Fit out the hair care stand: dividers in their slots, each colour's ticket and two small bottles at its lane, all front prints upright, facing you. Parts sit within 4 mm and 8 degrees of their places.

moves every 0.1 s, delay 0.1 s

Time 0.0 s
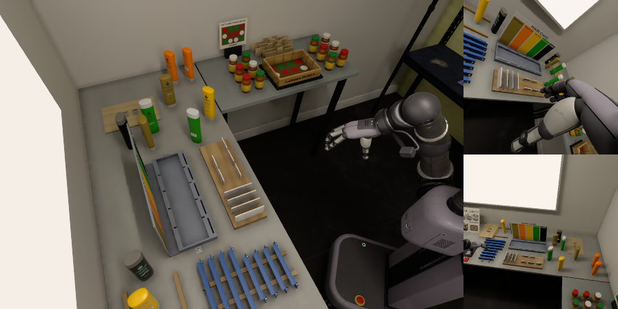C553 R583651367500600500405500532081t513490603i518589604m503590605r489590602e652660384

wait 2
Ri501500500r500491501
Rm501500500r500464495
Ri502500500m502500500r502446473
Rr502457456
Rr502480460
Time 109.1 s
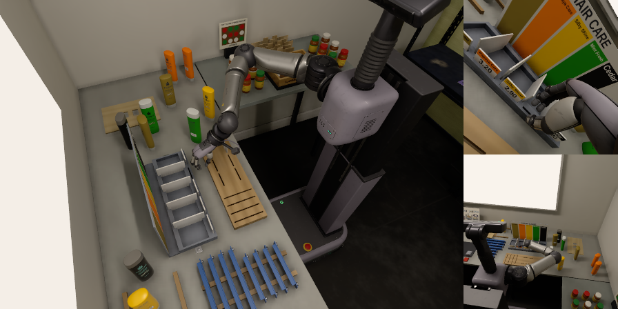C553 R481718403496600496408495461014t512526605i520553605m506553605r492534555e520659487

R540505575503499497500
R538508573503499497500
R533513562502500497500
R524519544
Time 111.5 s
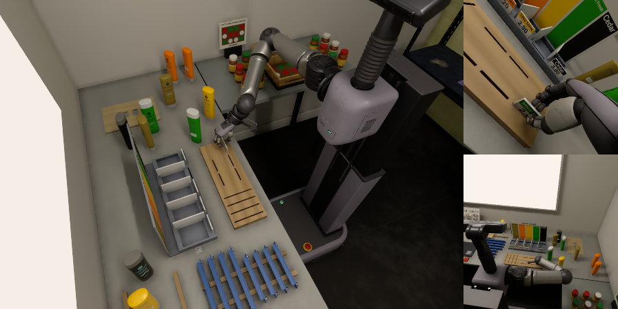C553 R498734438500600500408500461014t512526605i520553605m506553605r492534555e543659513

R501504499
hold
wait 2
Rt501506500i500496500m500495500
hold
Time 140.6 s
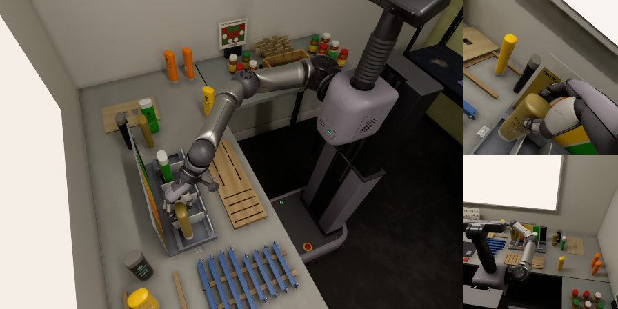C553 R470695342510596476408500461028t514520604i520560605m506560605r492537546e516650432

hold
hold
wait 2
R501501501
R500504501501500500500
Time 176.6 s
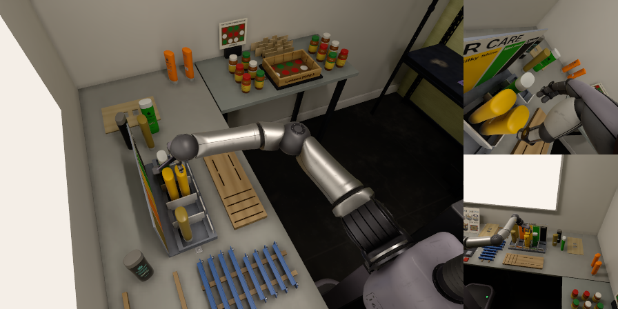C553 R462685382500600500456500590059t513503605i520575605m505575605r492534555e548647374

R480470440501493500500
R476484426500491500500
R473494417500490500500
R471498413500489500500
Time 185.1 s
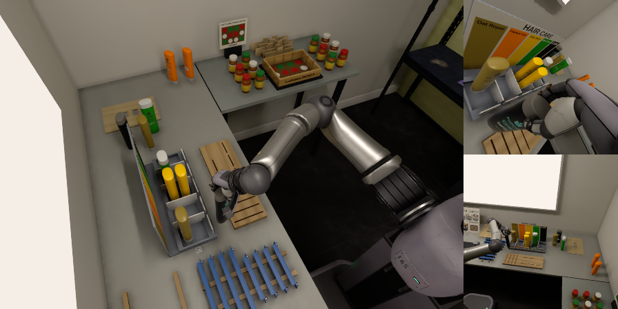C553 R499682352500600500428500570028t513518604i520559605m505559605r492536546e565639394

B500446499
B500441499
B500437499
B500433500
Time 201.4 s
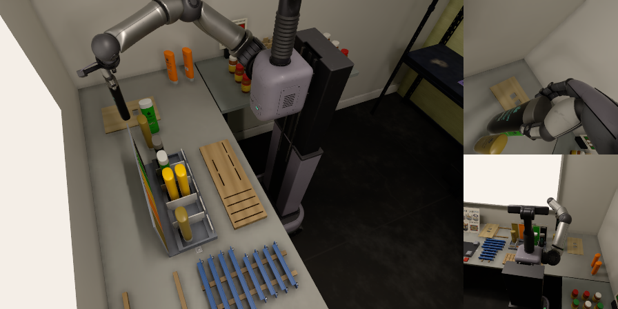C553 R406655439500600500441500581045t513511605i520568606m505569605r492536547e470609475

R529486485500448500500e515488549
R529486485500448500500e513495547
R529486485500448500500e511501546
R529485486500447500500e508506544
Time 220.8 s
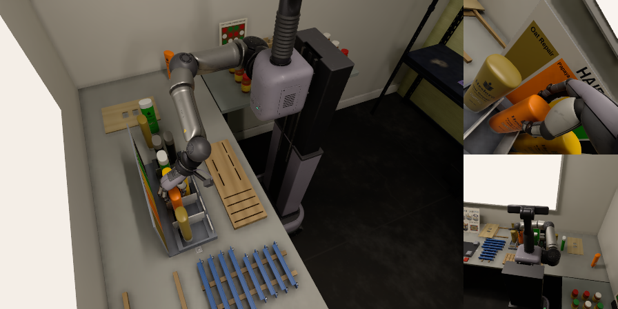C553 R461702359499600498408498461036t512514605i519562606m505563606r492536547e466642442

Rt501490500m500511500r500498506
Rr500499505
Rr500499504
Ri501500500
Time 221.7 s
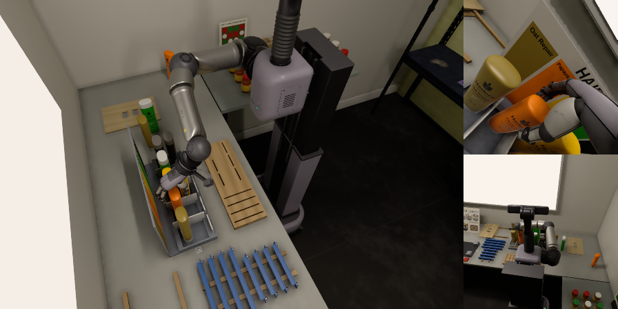C553 R461701359499600498408498461059t513504605i520575606m505575606r492534555e467641442

R493462520e492480523
R487463535e486479538
R480472552e480484554
R473484567500499499500e477489569
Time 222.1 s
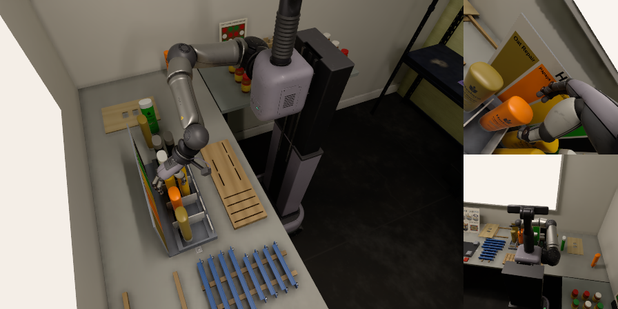C553 R459691364499600498408498461058t513504605i520575606m505575606r492534555e465635448

R469494578501499499500e479493580
R467501584e484499586
R466504587e491504590
R466505587501499500500e499508591
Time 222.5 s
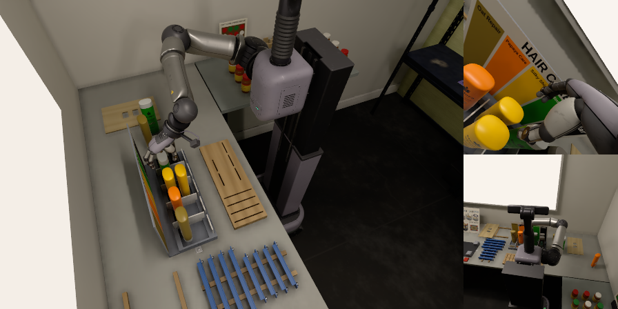C553 R450688386499600498408499460058t513504605i520575606m505575606r492534555e458632470

R466506587e508510592
R467506587501499500500e516515588
R467505587e525516586
R467505587e532520582
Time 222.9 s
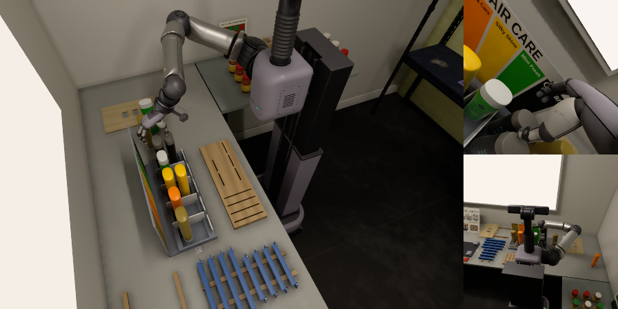C553 R439689412499600498409499459058t513504605i520575606m505575606r492534555e458635498

R466505587501499500500e538523575
R466505587e542525567
R467505583e542525556
R470504576501500500500
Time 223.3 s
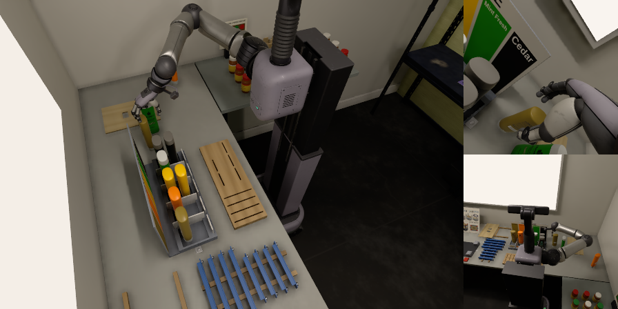C553 R428691439499600499409499458058t513504605i520575606m505575606r492534555e468642523

R475504563
R482503547501499500500
R488502531
hold
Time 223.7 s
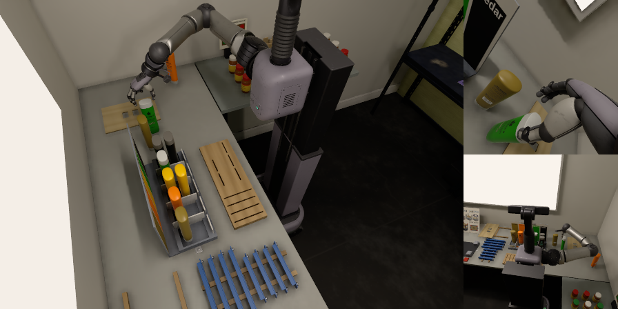C553 R419692460500600499409499458058t513504605i520575606m505575606r492534555e479648535

hold
hold
hold
hold
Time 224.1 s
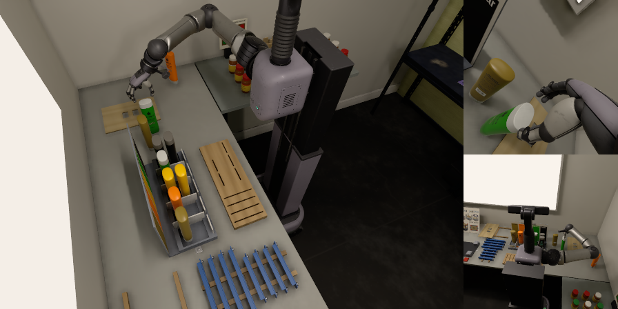C553 R417693464500600500410500457058t513504605i520575606m505575606r492534555e481649537

hold
hold
R501499498
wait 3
R500500499
hold
hold
R501507499500501499500t500497500i500502500m500502500
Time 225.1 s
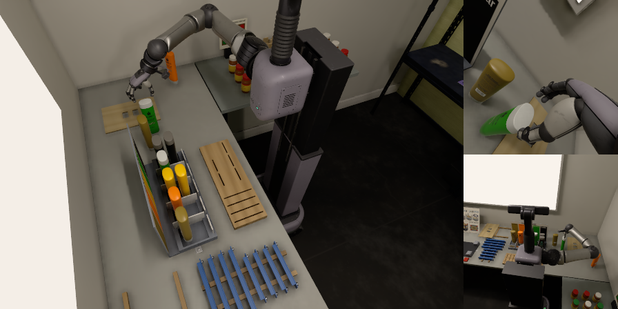C553 R417693464500600500410499457058t513504605i520575606m505575606r492534555e481649537

R502514499500502499500
R502521499t500498500
R502525499
R502524499
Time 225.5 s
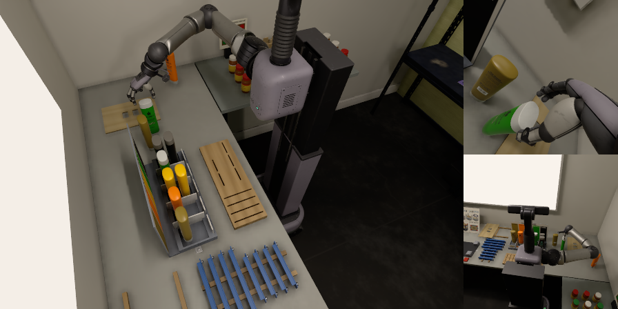C553 R417697464500600500409500459062t513502605i520577606m505577606r492534555e481649536

R501521499
R501514499
hold
hold
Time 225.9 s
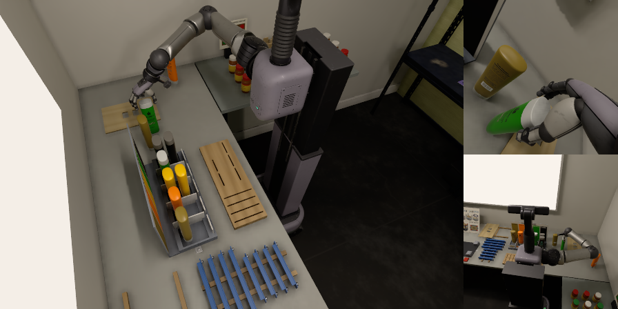C553 R418703464501600500409500459062t513502605i520577606m505577606r492534555e480650536

hold
R501500499
hold
Rt500503500i500498500m500496500
Rt500504500i500497500m500495500
Rt500504500
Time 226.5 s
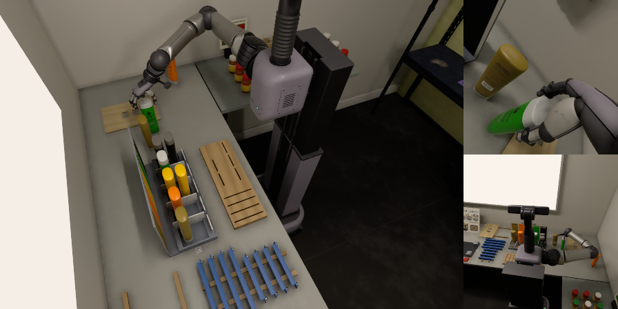C553 R418704464501600500409500459061t513502605i520576606m505576606r492534555e480650536

Rt500504500i500497500m500495500
Rt500504500i500497500m500495500
Rt500504500m500495500
Rt500499500i500497500m500500499
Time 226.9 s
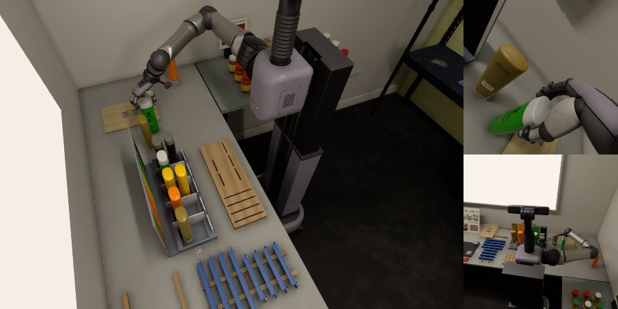C553 R418704464501600500409500459052t513506605i520572606m505570606r492534555e480650536

Ri500497500
Ri500497500
Ri500496500
Ri500496500
Ri500500499
Rt500511500i499496499m500495500r500500499
Rt501523498i499491499m500490499r500500497
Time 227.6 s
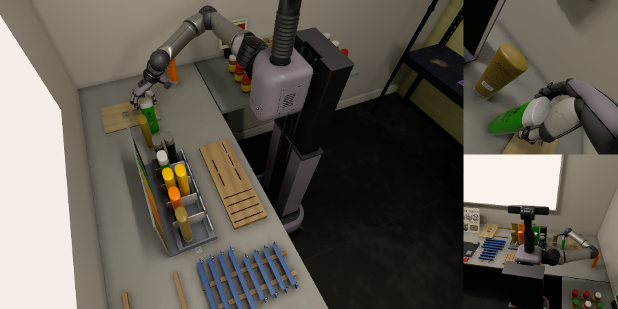C553 R418704464501600500409500459051t513505605i520567606m505570605r492534555e480650536

R501498499t502530495i498486498m500486497
R501494499t502527495i499486498
R501488499t502528494i498484497m500484496r500500498
R503478497500499500500r500500498
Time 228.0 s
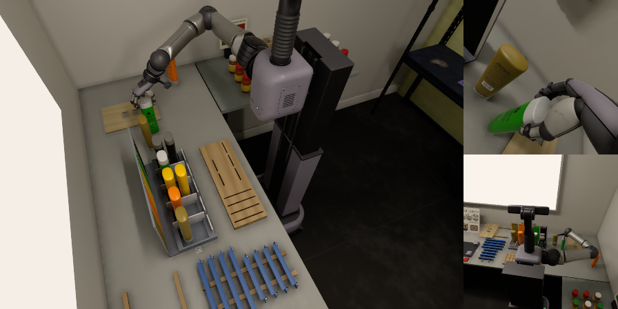C553 R418703464501600500409501459045t513510605i520566605m505568605r492534553e480650536

R507470495501497500500r500500498
R514463489501494501500t501528493r500500498
R523460482500490500500
R534459474500484500500r500500498
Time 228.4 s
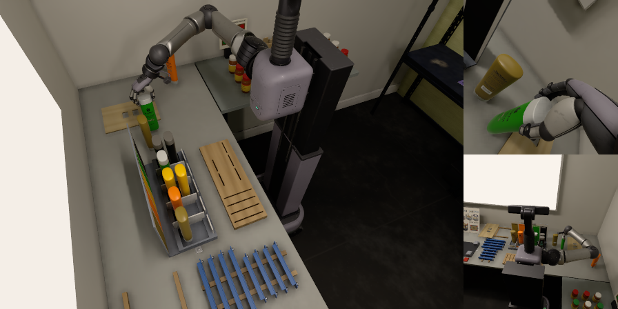C553 R419696463501600500410501457045t513509605i520566605m505568605r492534550e481649537

R544460466500479500500
R555466458500474500500
R563472452500471500500t501528494i499485497r500501499
R569478448500468500500e488487488
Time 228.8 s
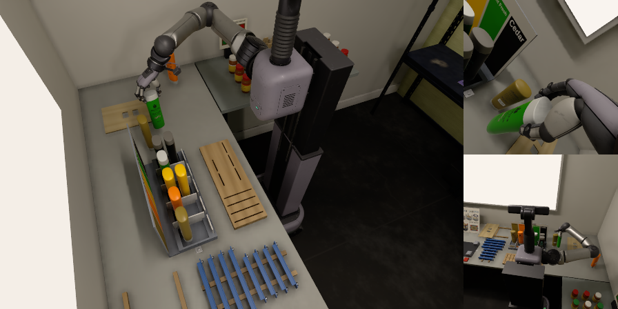C553 R433684452500600500422500437045t513509604i520566605m505568605r492534548e480645536

R572481446500467500500e483484482
R573482444500466500500
R573482444500465499500r500501499
R570483444500465499500
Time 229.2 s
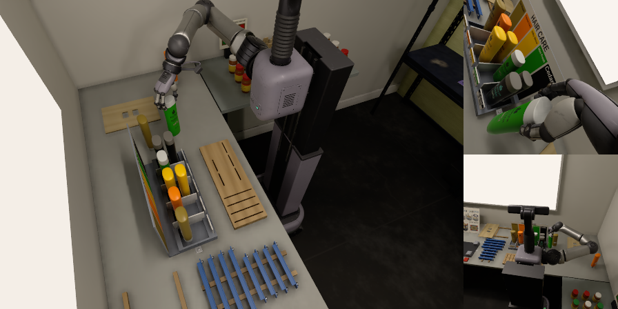C553 R452678438500600500444500417044t513509605i521565605m505568605r492535548e476641531

R565483445500465499500
R551483447500465499500e474477452
R534483449499466499500e475484451
R511483451499466499500e476494452
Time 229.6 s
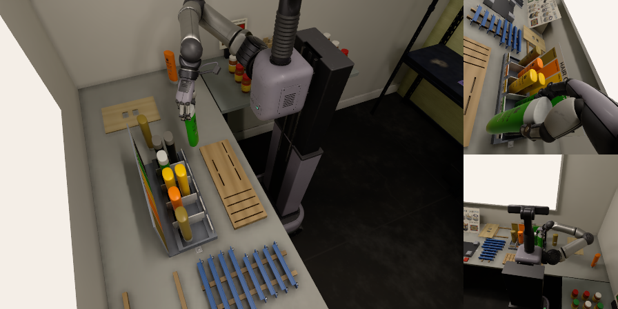C553 R472673422500600501478501403044t513509605i521565605m505568605r492536547e468632519

R491484454499466499500e477502453
R472492460499468499500e478512457
R461502466499471500500
R458517473499476500500
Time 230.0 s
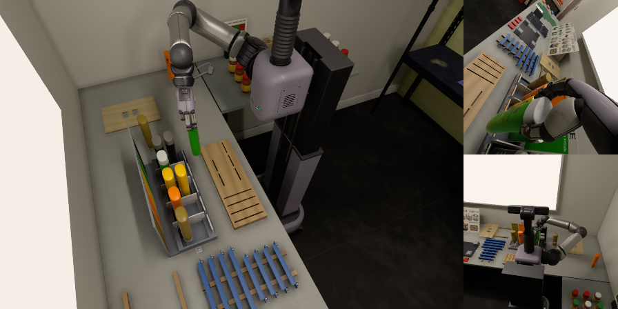C553 R472669408500600501513501401044t513509605i521565605m505568605r492536547e461631504

R461530479499481500500
R470543486500486500500
R479551490500491501500
R489552495e494527494
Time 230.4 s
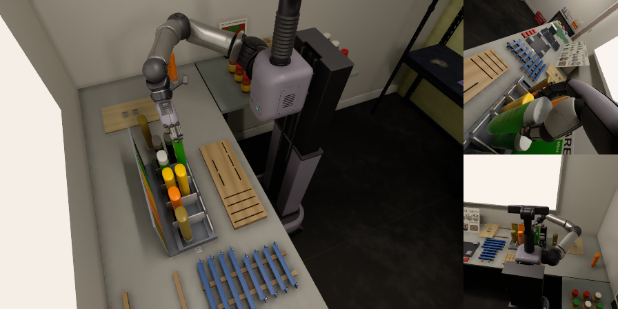C553 R460676401501600501535500406044t512509604i521565605m505568605r492536547e457638494

R496548497
R500538499
R501527500
R502516500
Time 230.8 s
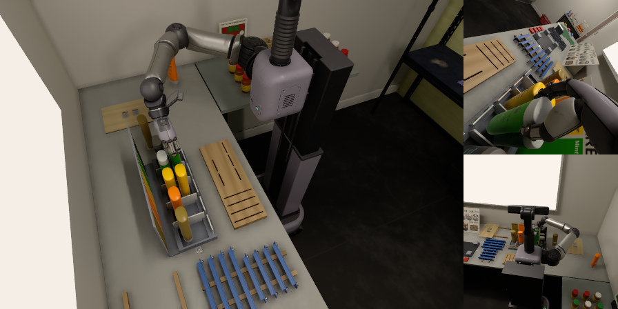C553 R457691399500600501539500408044t512509604i521565605m505568605r492536547e455646493

hold
hold
Rt503528494r500501500
hold
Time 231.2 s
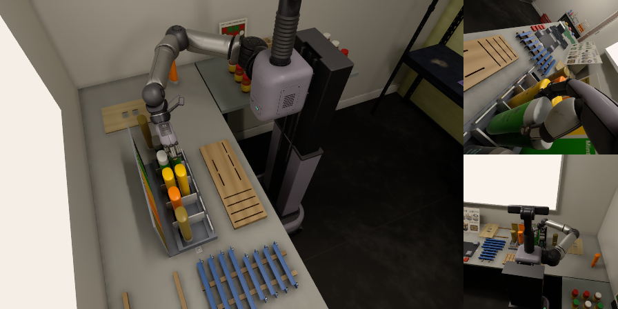C553 R457696399500600501539500408044t512509604i521565605m505568605r492536547e455647493

hold
hold
R501502499
R500505499
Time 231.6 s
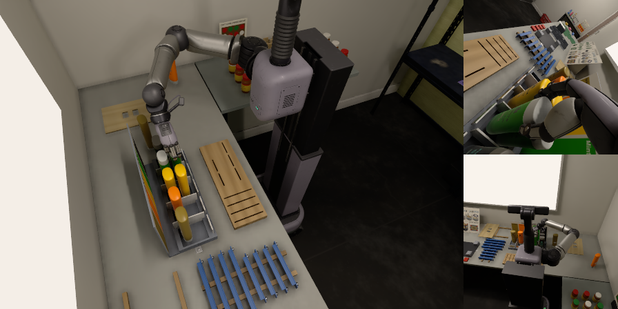C553 R457696400500600501539500408044t513509605i521565605m505568605r492537547e455647493

R500508498
R499510498
R500510498
R500510499
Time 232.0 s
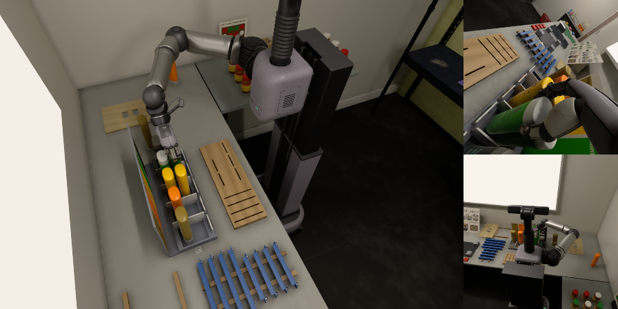C553 R456698399500600501539500408044t514509605i521565605m505568605r492537547e455648492

R500508499
R500507499
R501505499
hold
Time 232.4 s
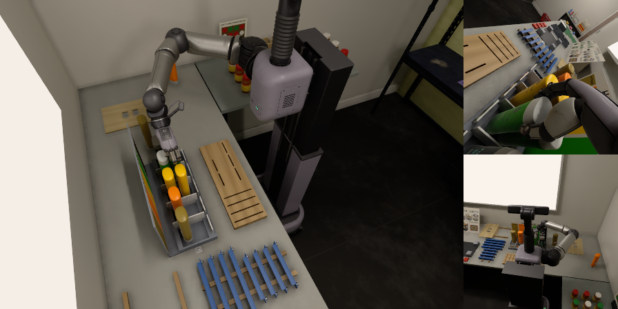C553 R456701399500600501539500408044t514509605i521565605m505568605r492537547e454649492

hold
R501500500
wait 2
Rt500515498i499493499m500492498
Rt499500500i500499500m500499500
Rt500499500i500502500m500501500
